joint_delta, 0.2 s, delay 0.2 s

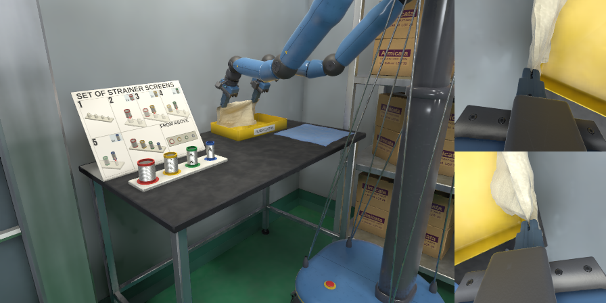R joints -11 34 64 -8 -72 -73, 727 -117 939, 46 -5 -89, 88 -8 46, 2. L joints -11 38 58 -3 -68 -84, 746 95 940, 47 -5 -88, -88 8 -47, 2. Torso joints 743. Base. Camera -396 1172 1223, 68 -65 -32, -70 -72 -2

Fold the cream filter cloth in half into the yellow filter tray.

R489448519506486514498 L500446526504477499498 B500500500
